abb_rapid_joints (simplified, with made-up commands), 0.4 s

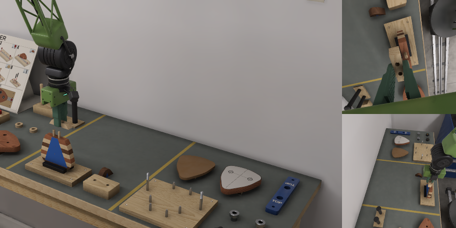R joints -12 27 126 1 26 -85, 651 123 161, 0 0 -100, -99 -11 0, 17. Torso joints 684. Base. Camera -346 -1028 883, 74 53 -41, 60 -80 4
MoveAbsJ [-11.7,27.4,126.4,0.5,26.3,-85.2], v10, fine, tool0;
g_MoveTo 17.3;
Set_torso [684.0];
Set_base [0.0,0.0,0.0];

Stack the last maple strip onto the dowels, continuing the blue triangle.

MoveAbsJ [-12.0,27.0,128.7,0.6,24.4,-85.0], v60, fine, tool0;
g_MoveTo 0.0;
Set_base [0.0,0.1,0.0];
